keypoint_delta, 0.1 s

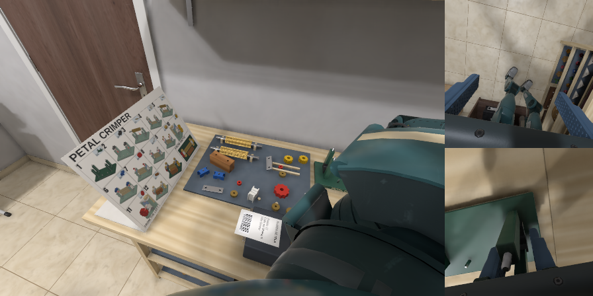R 526 538 472, 0 100 0, 95 1 -30, 31. L -466 287 -59, 0 100 0, 32 0 95, 110. Base. Head -42 41. Camera 585, 0 66 75, 100 0 0

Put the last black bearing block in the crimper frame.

R500500500499500500499500500 L500500500 B500500500
